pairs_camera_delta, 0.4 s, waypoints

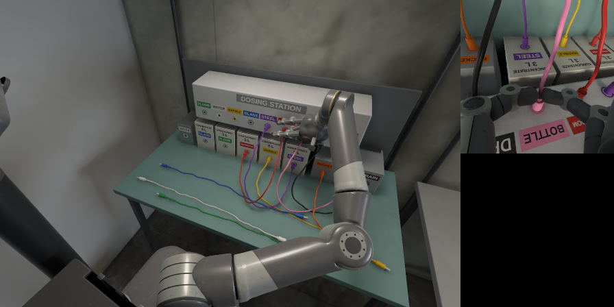R 299 -52 971, -9 33 94, -91 -40 6, 3, tips 0 -11 157, 30 120 161, 0 16 159, -30 120 161. Base. Camera 1648, -2 -76 -65

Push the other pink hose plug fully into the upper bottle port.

position x=-6 y=-19 z=-16 rotation rx=-0.4 ry=-0.4 rz=+0.0 grip=+20 thumb thumb_x=+0 thumb_y=-14 thumb_z=+0 index index_x=+0 index_y=+5 index_z=-5 middle middle_x=+0 middle_y=+6 middle_z=+1 ring ring_x=+0 ring_y=+4 ring_z=-4
